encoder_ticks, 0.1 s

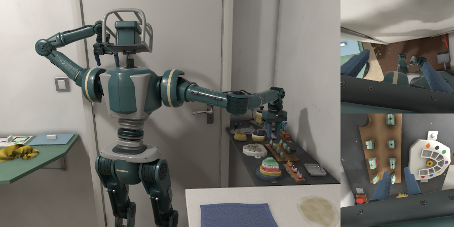R joints 102 114 -103 88 -94 88 -58, 204 -667 88, 0 1 -100, -54 84 1, 29. L joints 14 126 56 130 148 -100 61, 193 221 423, 31 6 -95, -3 -100 -7, 110. Torso joints 471. Base. Camera -1253 -658 632, 90 33 -29, 33 -94 -3
3210,3349,877,3046,974,3052,1382,29,2211,3481,2688,3523,3733,915,2739,110,471,0,0,2048

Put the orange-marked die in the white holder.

3206,3330,849,3010,982,3016,1477,26,2211,3481,2688,3523,3733,915,2739,110,471,0,0,2048
